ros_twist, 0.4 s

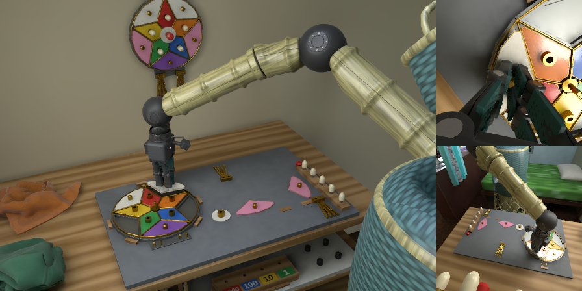R 845 135 848, -1 0 -100, -59 81 1, 7. Camera -221 667 1626, 72 -49 -49, -58 -81 -3

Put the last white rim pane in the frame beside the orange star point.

twist: {linear: {x: -0.001, y: -0.001, z: -0.034}, angular: {x: 0.00, y: 0.00, z: 0.01}}
gripper: {position: 0.000}
